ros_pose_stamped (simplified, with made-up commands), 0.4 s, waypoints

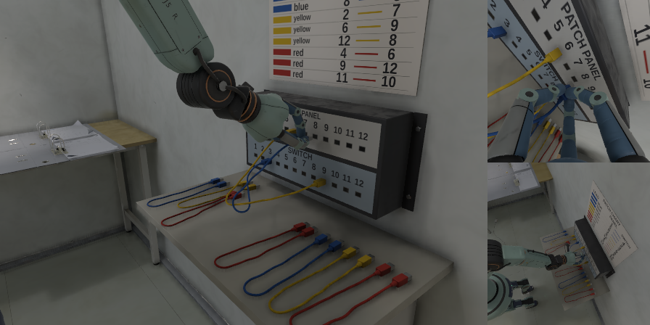R 639 -23 217, 87 1 -49, 25 -87 43, 5, tips 0 -15 146, 2 1 144, -12 8 146. Base. Camera 126 -531 414, 55 76 -34, 80 -59 -3
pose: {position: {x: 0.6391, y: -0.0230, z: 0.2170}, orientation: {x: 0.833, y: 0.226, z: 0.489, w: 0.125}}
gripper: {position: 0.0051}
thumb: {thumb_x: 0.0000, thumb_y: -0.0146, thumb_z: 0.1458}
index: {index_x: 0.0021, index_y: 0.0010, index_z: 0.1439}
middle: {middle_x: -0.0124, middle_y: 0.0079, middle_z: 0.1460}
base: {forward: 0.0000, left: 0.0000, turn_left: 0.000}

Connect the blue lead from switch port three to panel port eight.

pose: {position: {x: 0.6487, y: -0.0221, z: 0.2172}, orientation: {x: 0.831, y: 0.226, z: 0.492, w: 0.127}}
gripper: {position: 0.0000}
thumb: {thumb_x: 0.0000, thumb_y: -0.0090, thumb_z: 0.1435}
index: {index_x: -0.0011, index_y: -0.0009, index_z: 0.1418}
middle: {middle_x: -0.0052, middle_y: 0.0022, middle_z: 0.1419}
base: {forward: 0.0001, left: 0.0000, turn_left: 0.000}
